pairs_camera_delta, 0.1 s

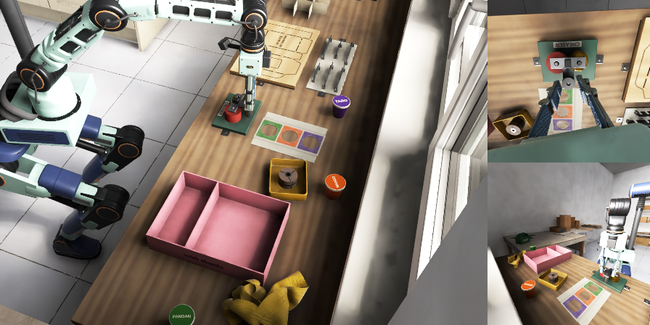R 18 -187 1381, -3 65 76, 12 -75 64, 39. Base. Camera 1732, 2 -65 -76

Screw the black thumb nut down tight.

position x=+0 y=+1 z=+2 rotation rx=+0.1 ry=-0.9 rz=-1.1 | base forward=+0 left=+0 turn_left=+0.0
